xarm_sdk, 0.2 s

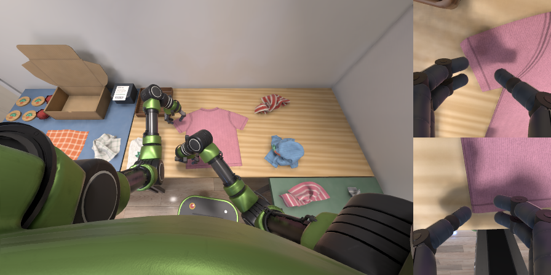R 331 140 53, 0 -1 -100, 21 -98 0, 26, tips 0 -21 144, 12 22 145, -12 22 145. L 562 260 53, -1 0 -100, 31 -95 0, 31, tips 0 24 144, 12 -24 146, -12 -24 146. Base. Head 9 63. Camera 96 11 813, 45 7 -89, 15 -99 0
right.set_servo_cartesian([331.2, 140.2, 53.4, 179.7, 0.2, 12.1])
right.set_gripper_position(178)
right.move_thumb(0.0, -21.5, 143.7)
right.move_index(11.5, 21.9, 145.5)
right.move_middle(-11.5, 21.9, 145.5)
left.set_servo_cartesian([562.1, 260.1, 53.1, 179.9, 0.4, 18.1])
left.set_gripper_position(208)
left.move_thumb(0.0, 23.7, 144.5)
left.move_index(11.5, -24.3, 146.2)
left.move_middle(-11.5, -24.3, 146.2)
base.move(0.0, 0.0, 0.0)
head.move(8.7, 63.0)

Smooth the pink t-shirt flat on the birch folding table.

right.set_servo_cartesian([327.9, 145.9, 31.3, 179.9, 0.0, 12.1])
right.set_gripper_position(231)
right.move_thumb(0.0, -26.1, 145.4)
right.move_index(11.5, 25.8, 146.3)
right.move_middle(-11.5, 25.8, 146.3)
left.set_servo_cartesian([564.3, 262.7, 30.8, 180.3, -0.2, 18.9])
left.set_gripper_position(241)
left.move_thumb(0.0, 27.0, 145.7)
left.move_index(11.5, -25.9, 146.8)
left.move_middle(-11.5, -25.9, 146.8)
base.move(-0.3, 0.1, 0.0)
